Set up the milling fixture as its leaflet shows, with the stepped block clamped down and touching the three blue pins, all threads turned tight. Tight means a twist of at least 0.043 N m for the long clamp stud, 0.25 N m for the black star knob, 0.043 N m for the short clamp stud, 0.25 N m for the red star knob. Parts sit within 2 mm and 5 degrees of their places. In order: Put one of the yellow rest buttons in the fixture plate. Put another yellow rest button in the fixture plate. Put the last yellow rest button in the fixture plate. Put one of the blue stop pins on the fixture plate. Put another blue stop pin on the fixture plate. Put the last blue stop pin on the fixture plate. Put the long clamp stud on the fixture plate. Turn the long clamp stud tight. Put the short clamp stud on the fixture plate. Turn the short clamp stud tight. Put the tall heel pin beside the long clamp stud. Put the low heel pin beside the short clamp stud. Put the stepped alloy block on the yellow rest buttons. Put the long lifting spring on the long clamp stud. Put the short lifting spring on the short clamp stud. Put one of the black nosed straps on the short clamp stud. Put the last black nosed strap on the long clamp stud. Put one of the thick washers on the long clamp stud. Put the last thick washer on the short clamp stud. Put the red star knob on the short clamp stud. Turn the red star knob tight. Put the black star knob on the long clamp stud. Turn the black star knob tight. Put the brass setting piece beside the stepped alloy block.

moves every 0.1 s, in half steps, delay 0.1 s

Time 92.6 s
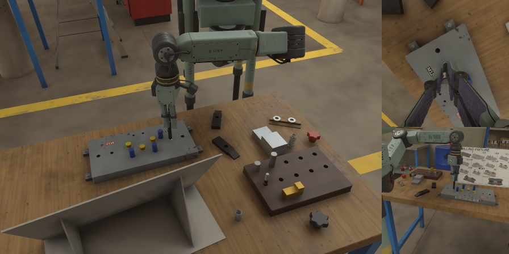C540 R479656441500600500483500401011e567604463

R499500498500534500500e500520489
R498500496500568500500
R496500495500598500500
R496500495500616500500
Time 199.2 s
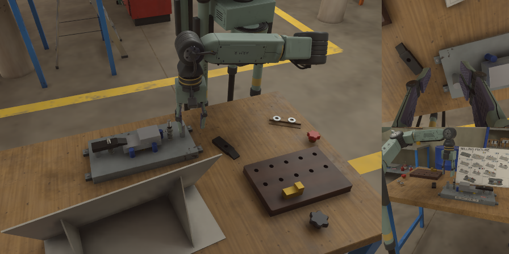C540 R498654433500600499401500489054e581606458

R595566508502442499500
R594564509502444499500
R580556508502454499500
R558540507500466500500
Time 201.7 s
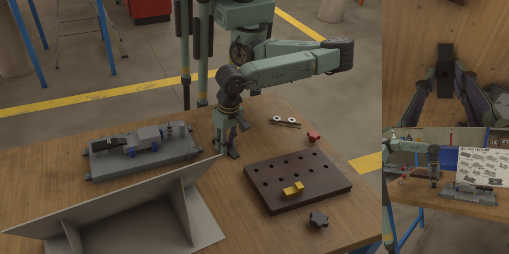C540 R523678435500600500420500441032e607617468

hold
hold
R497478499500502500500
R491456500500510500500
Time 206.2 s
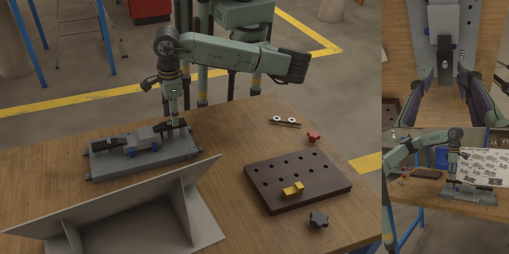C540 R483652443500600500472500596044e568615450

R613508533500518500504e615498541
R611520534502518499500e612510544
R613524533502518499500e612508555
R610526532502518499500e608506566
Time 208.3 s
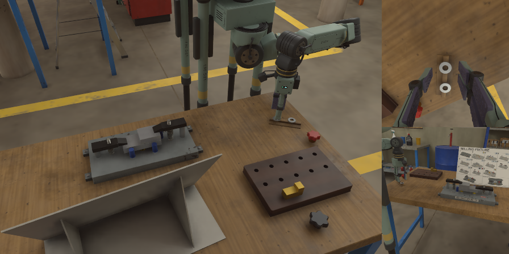C540 R571670470500600500521500598048e639625528

R500526500
R499530498
R499526498
R500514500
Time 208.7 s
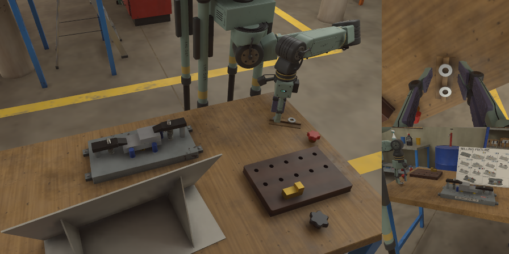C540 R571674470500600500521500598048e640627528

hold
hold
R500500500500500500468
hold
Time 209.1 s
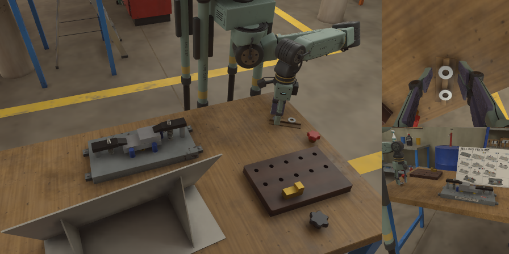C540 R571676470500600500521500598048e640628528

hold
hold
hold
hold
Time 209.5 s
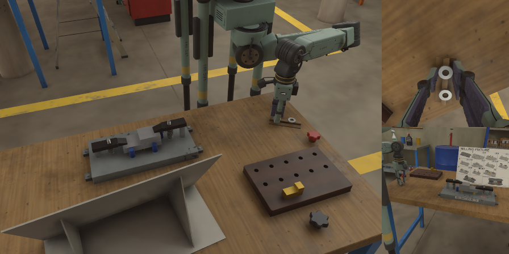C540 R571676470500600500521500598026e640628528

hold
hold
hold
hold
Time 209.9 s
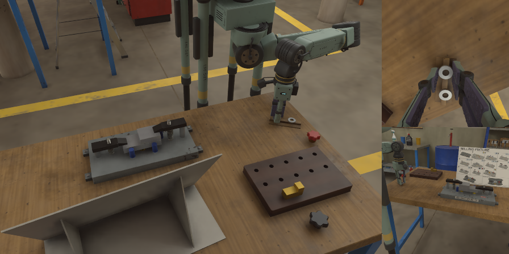C540 R571676470500600500521500598025e640628528

R495478498
R484458494500498500500
R452450486499492498500
R420458477502488499500
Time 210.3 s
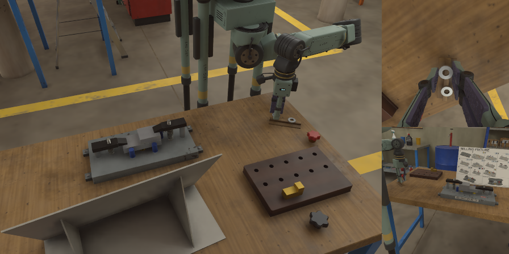C540 R569670469500600500520500598025e639625526

R397466469500484500500
R391472467501482502500
R390474468499482503500e437460383
R389474466499482503500e432488373
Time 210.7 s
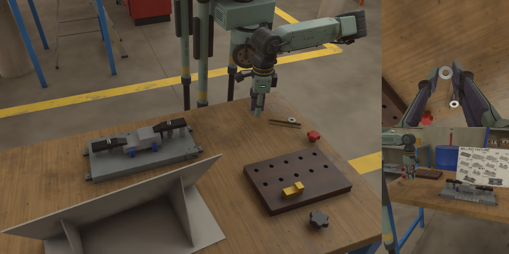C540 R549663463501600501509499600025e630610506

R389476466498482501500e427500375
R389474466498482501500e413504379
R391474467498482501500e409492403
R391476467501482502500e405490415
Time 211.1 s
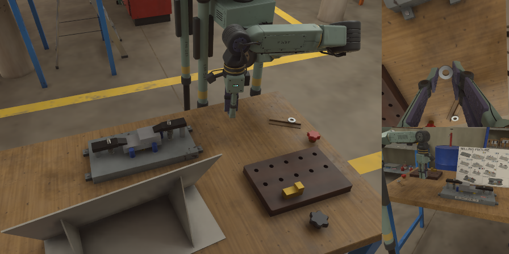C540 R526658456501600500496500600025e615608480

R387474467501482502500e397492421
R390474468498482501500e397492432
R390474468498482501500e393502436
R391476467498482501500e394500449
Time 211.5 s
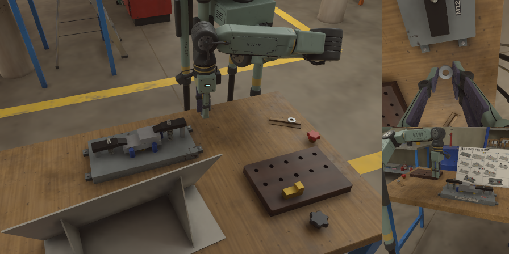C540 R503652449501600500483500599025e594606464

R394480468499484503500e397492465
R401484470498484501500e403484478
R423492475498488501500
R449498483498492501500
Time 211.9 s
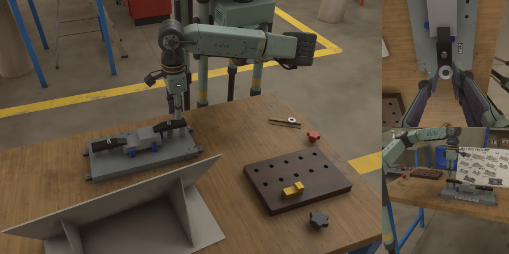C540 R482648443501600501471499596025e572605455

R476502491
hold
hold
hold
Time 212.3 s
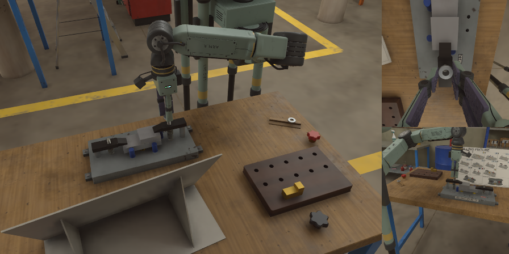C540 R477648441500600500469500595025e565604454

R502508499
R502518499
R502522499
R501520497
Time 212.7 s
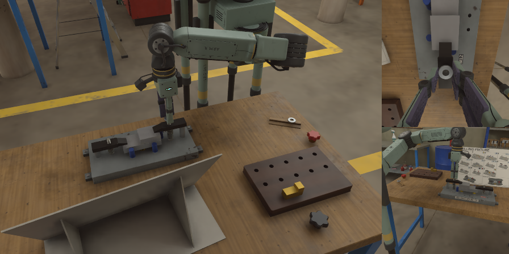C540 R478651441501600500469500595025e565605454

R500520500
R500520500
hold
R500504500
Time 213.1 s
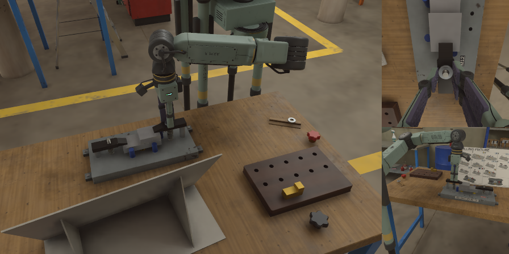C540 R478655441501600500470500595025e566607453

hold
hold
R500502500500500500515
hold
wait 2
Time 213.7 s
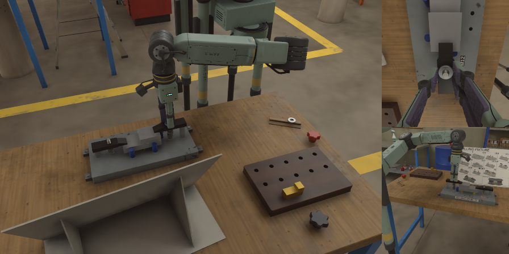C540 R478655441501600500469500595028e566607453

hold
hold
R504488500
R510470502
